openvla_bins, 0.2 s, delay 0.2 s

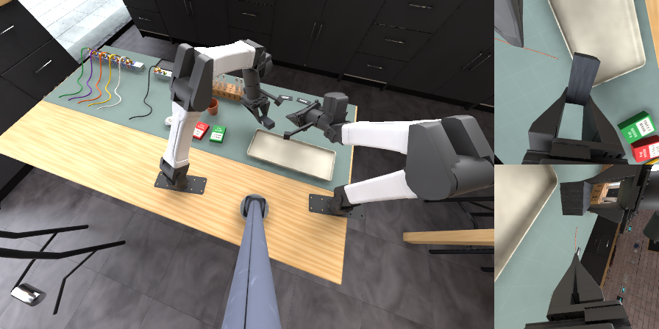R 169 -197 680, -41 -50 76, -42 -64 -65, 0. L 65 -193 699, 16 59 79, -81 53 -23, 31. Camera 622, 0 -41 -91

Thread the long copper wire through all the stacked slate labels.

128 128 128 128 128 128 0 128 128 128 128 128 128 88
